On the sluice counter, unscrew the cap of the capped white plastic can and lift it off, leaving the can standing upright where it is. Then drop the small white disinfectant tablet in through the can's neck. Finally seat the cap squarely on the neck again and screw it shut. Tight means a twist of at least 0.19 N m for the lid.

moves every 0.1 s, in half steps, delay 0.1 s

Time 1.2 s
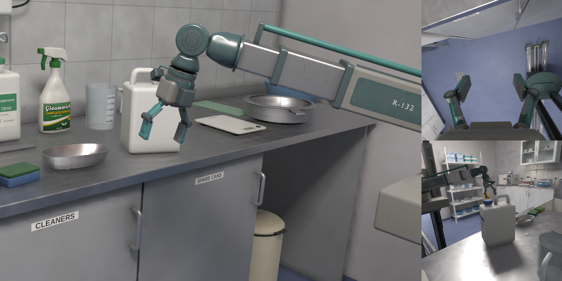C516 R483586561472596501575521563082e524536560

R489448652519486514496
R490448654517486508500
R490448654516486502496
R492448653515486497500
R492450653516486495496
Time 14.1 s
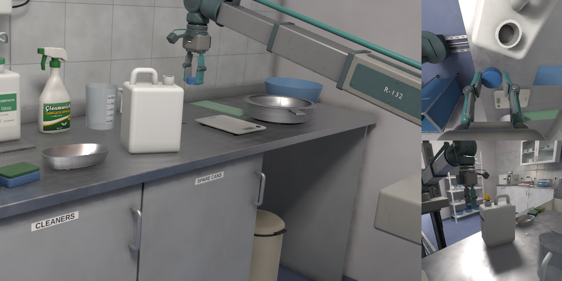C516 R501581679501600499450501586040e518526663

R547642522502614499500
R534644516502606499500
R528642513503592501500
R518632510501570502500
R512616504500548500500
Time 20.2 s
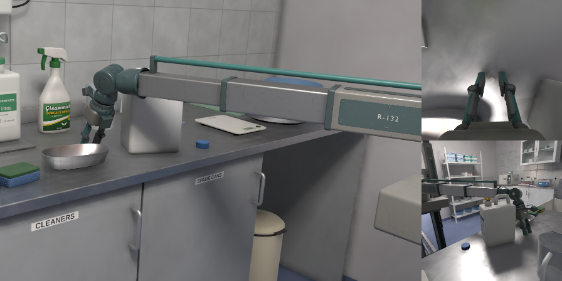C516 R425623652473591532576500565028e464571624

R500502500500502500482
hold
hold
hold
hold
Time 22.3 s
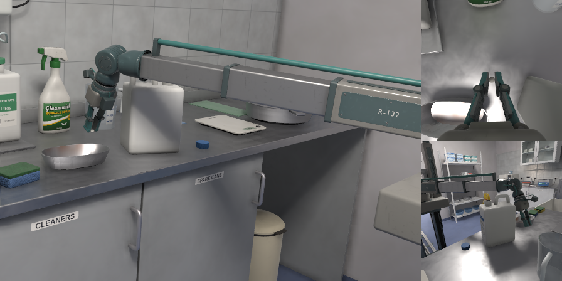C516 R427601653472591531574500568012e466550626

R535344513499486498500
R550348518499486498500
R562354522499484498500
R581366529499484498500
R596382531499484498500
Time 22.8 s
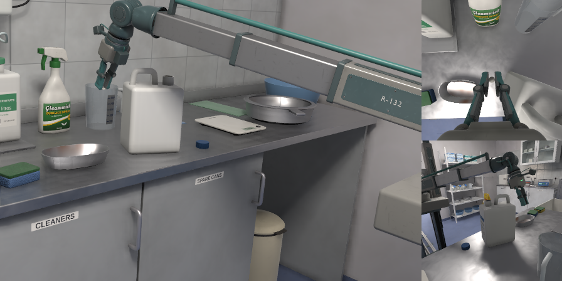C516 R437570657470592526566500575012e476523631

R617406536499486498500
R630430539499488498500
R636458540499490498500
R632482538499490498500
R617502534
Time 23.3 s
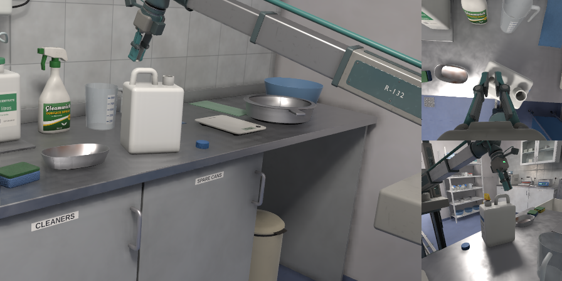C516 R463556664469592523559500581012e501511639

R597514528500496500500
R570516519
R546514513
R526508507
hold
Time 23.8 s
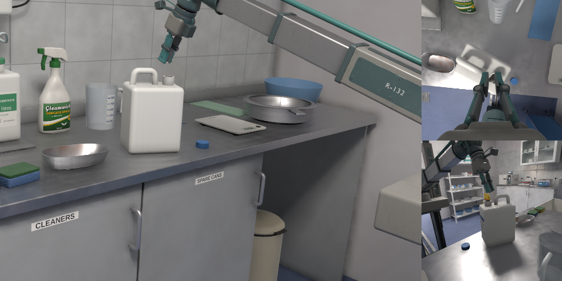C516 R477558668468592522558500582012e515513642

hold
hold
hold
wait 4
R500520500
R500536500500498500500
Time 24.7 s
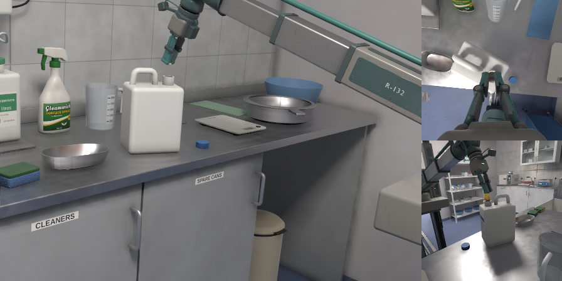C516 R478560669468592522558500582012e515514642

R500546500
R500540500500498500508
R500524500
R500512500
hold
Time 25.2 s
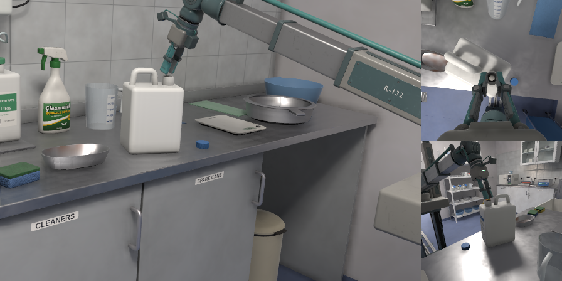C516 R478566669468592522557500582021e516520642

hold
hold
hold
hold
R503482501
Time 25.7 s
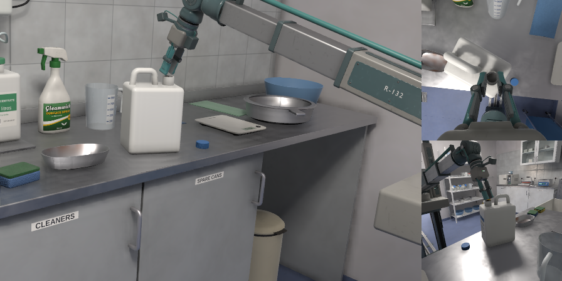C516 R478566669468592522557500582021e516520642

R509466503502498499500
R531466515505494497500
R555484526508486495505
R577528538512472490500
R588568543517460486517
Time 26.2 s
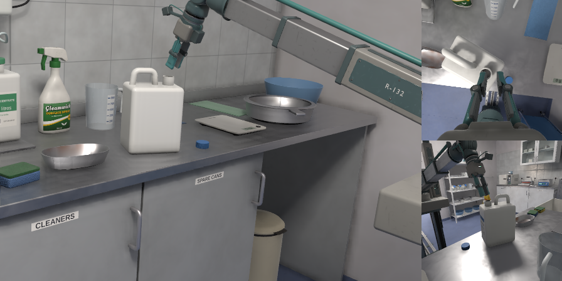C516 R487564673469592524549494587027e522517644

R587606541520448482500
R579626537518440476518
R567640530507434467500
R559646524493432457514
R548644519480438451500
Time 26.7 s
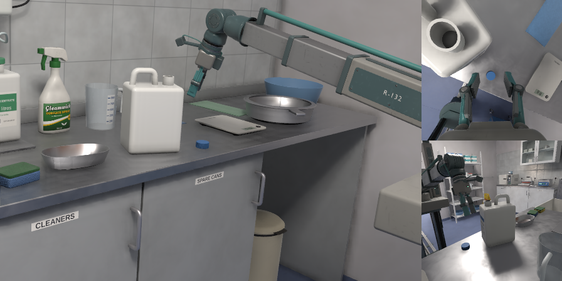C516 R501587680477595519510482598056e532537652

R539636515474444453500
R531616511475456461500
R523596506481468474500
R517570504487480484500
R508550502495488492500
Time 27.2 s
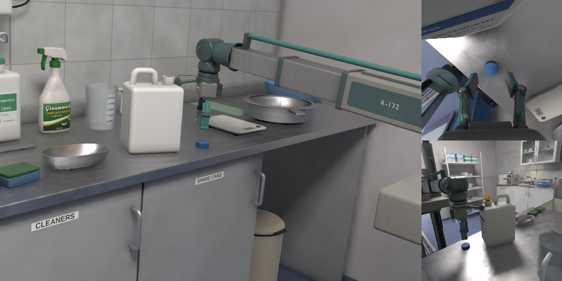C516 R507611682498600501477499597057e526555664

R504528502
hold
hold
hold
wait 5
R502522499500500500497
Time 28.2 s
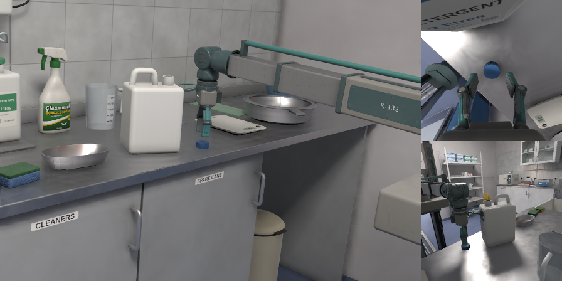C516 R507614682500600500475500597057e526558665

R503542501
R503552501
R503544501
R500528500
R500516500500500500480
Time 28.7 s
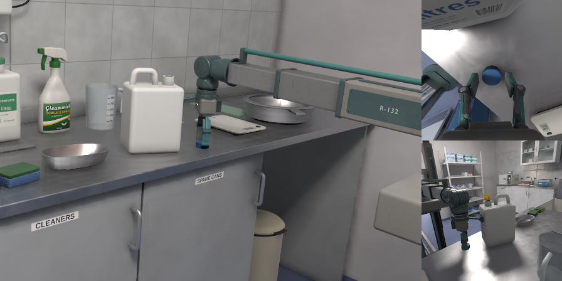C516 R508622682500600500475500597052e526565665

R500508500
R500504500
hold
hold
R500504500500500500493
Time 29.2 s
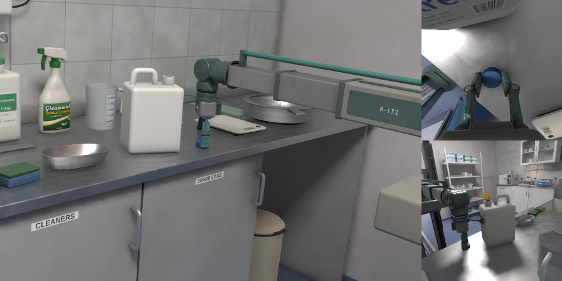C516 R508623682500600500475500597040e526566665

R500504500500500500504
hold
hold
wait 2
R500482500
R500456500500496500500
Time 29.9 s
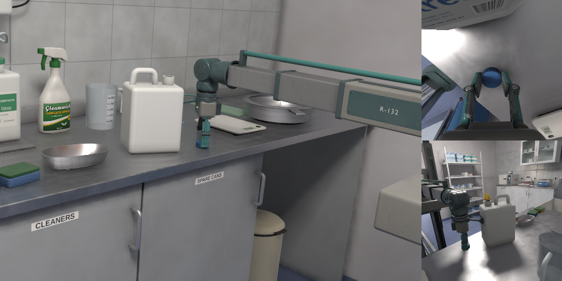C516 R508622682500600500475500597040e526566665

R497414499500484500500
R495384496500468500500
R487360494500452500500
R480350491500438500500
R470344486500428500500
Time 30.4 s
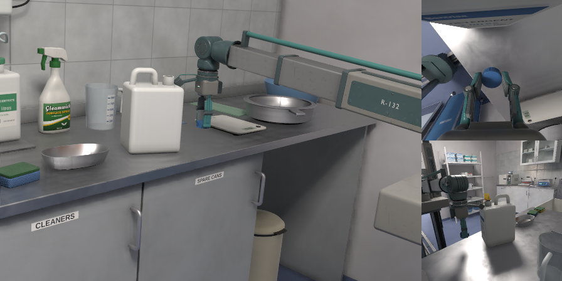C516 R506597681500600500449500586040e524546664

R459346481499422498500
R445350474499420498500
R432360468499420498500
R418378462500428500500
R411398458500436500500
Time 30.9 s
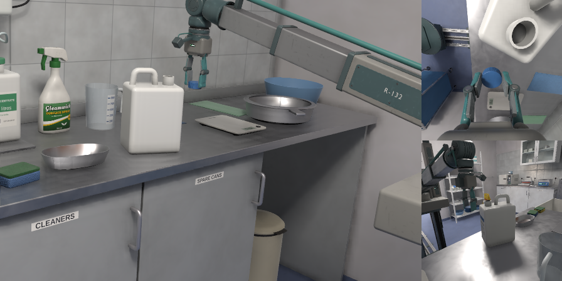C516 R493568675500600500412500547040e513519661

R412424460498450501500
R420448461498464501500
R437470469498478501500
R455486479500488500500
R474496489500494500500
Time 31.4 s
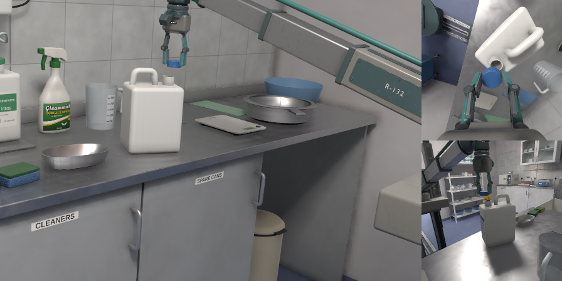C516 R479559669500600500404500527040e499509655

hold
hold
R500500500
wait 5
R500522500
R500542500501500502500
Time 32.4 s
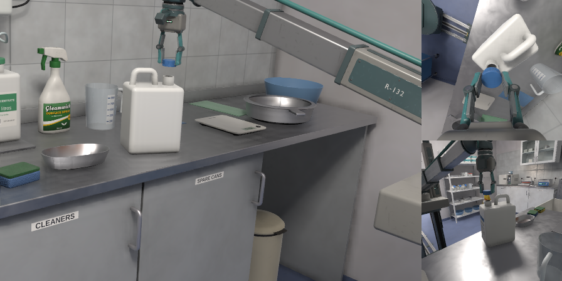C516 R478560668500600500404500526040e498509655

R500552500
R500548500
R500538500
R500530500
R500520500
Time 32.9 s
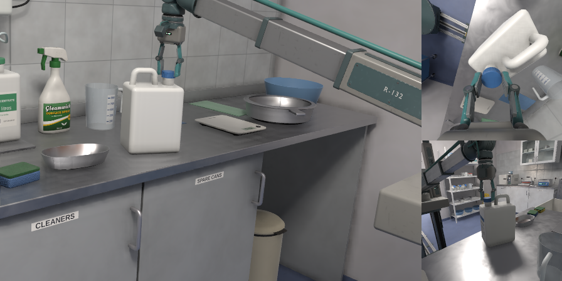C516 R478569668500600500404500526040e498518654

hold
hold
R500502500500536500500
R500502500500576500500
R500504500500614500500
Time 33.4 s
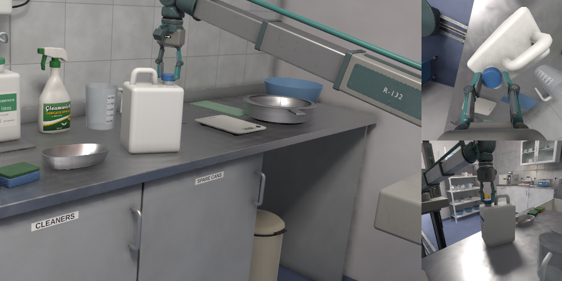C516 R478570668500600500412500548040e498519654

R500504500500632500500
R500504500500642500500
R500504500500646500500
R500504500500644500500
R500504500500636500500
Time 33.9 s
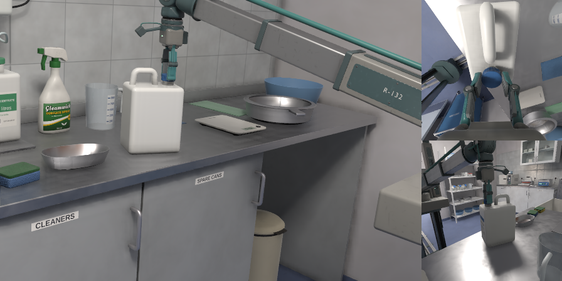C516 R478570668500600500481500598040e498519654

R500502500498616501500
R500502500498594501500
R500502500500564500500
R500502500500540500510
R500502500500518500500
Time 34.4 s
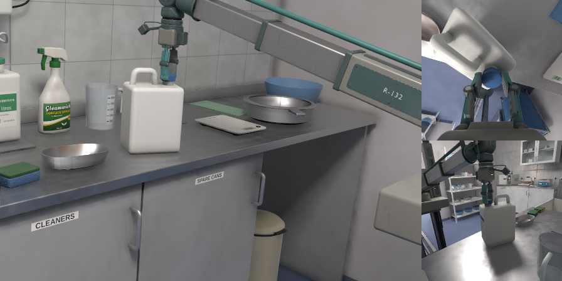C516 R478570668500600501543499590040e498519654

R500502500498498501500
R500502500498462501500
R500500500500424500500
R502500499500392500500
R500500500500372500500
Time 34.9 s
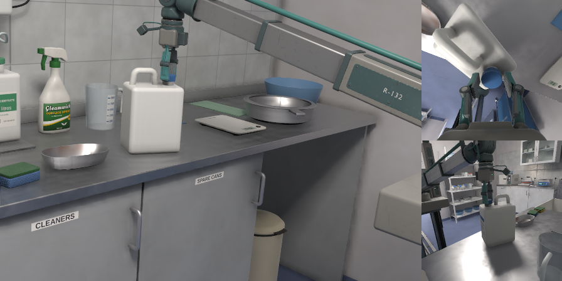C516 R478570668500600500512500599050e498519654

R500500500500364500500
R500500500500362500500
R500500500500364500500
R500500500500370500500
R500500500500388500500
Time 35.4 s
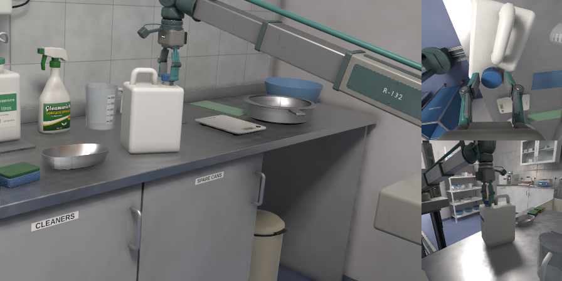C516 R478570668500600500427500568050e498519654

R500500500500412500500
R502500499500440500500
R502500499500462500483
R500500500501478502500
R500500500501486502500
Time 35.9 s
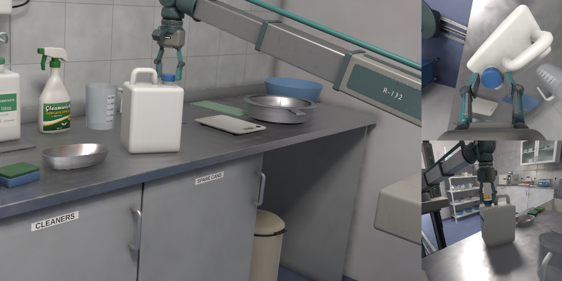C516 R478570668500600500404500529050e498519654

hold
R500500500500496500500
hold
hold
hold
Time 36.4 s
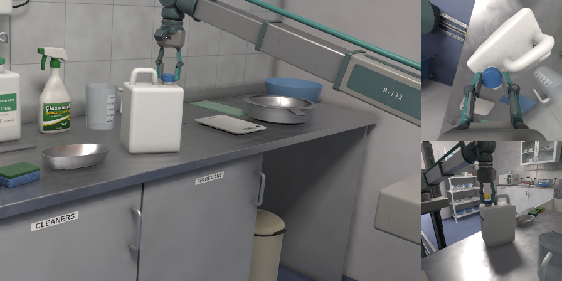C516 R478570668500600500403500526040e498519654

R500502500500538500500
R500502500500576500500
R500502500500614500500
R500502500500632500500
R500502500500640500500
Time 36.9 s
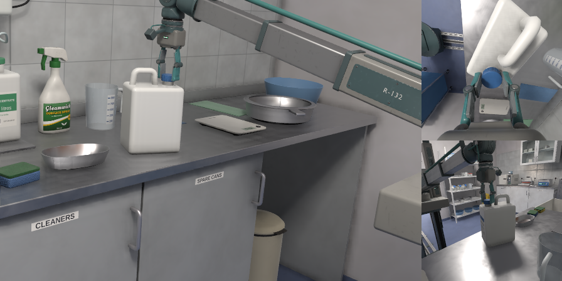C516 R478570668500600500429499570040e498519654

R500502500500644500500
R500502500498642501500
R500502500498634501500
R500502500498616501500
R500502500500592500500
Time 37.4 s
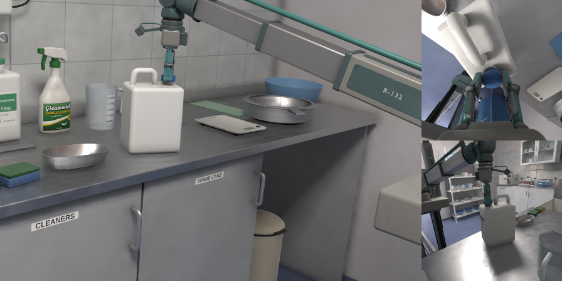C516 R478570668500600500523500597040e498519654

R500502500500564500500
R500502500498540501510
R500502500498516501509
R500502500498496501500
R500500500500458500500
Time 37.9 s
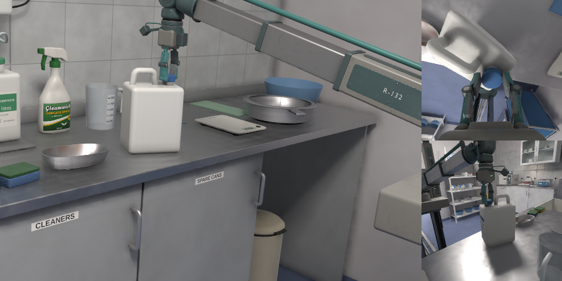C516 R478571668500600500543500590050e498520654

R500500500500422500500
R500500500500390500500
R500500500500372500500
R500500500500362500500
R500498500500360500500
